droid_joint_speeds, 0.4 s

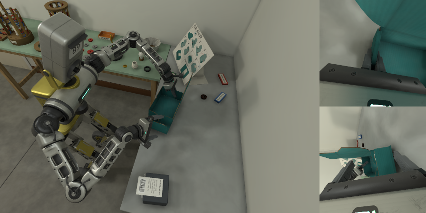R joints 53 37 -48 119 -128 58 92, 501 -23 138, 59 66 -46, -8 -52 -85, 110. L joints 111 62 -121 99 -95 49 32, 545 316 40, 48 -12 -87, -15 -99 5, 9. Torso joints 270. Base. Camera 571 -484 907, -10 61 -79, 97 24 7

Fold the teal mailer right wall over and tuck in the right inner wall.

[-0.39, -0.34, -0.12, -0.25, -0.52, -0.52, 0.09, 0.00, -0.01, 0.01, 0.01, -0.02, 0.04, -0.01, -0.04, 0.95, 0.001, 0.000, 0.000, 0.000]
